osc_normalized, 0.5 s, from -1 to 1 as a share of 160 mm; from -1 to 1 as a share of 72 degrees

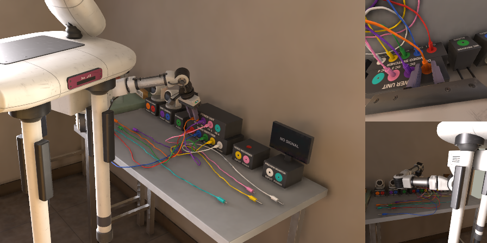R 804 -118 973, 37 -13 -92, 34 94 0, 26. Base. Camera -817 -965 1729, 80 45 -40, 51 -86 6

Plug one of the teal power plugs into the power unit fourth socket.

[-0.168, 0.186, 0.246, -0.003, 0.006, 0.080, 0.53, 0.000, 0.000, 0.000]
